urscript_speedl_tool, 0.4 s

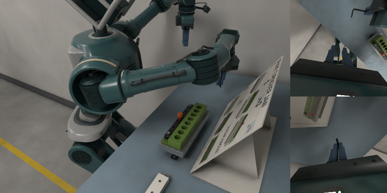R 295 490 827, -1 99 13, -100 0 -6, 5. L 157 337 934, -1 100 1, -4 1 -100, 24. Base. Camera 586, -4 55 83, 100 6 0

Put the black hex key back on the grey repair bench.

speedl(in_tool([-0.040, -0.066, 0.119, -0.04, 0.28, -0.04]), a=5) # right
rq_move(255) # right
speedl(in_tool([0.000, 0.000, 0.000, 0.00, 0.00, 0.00]), a=5) # left
rq_move(200) # left
set_base([0.000, 0.000, 0.000])
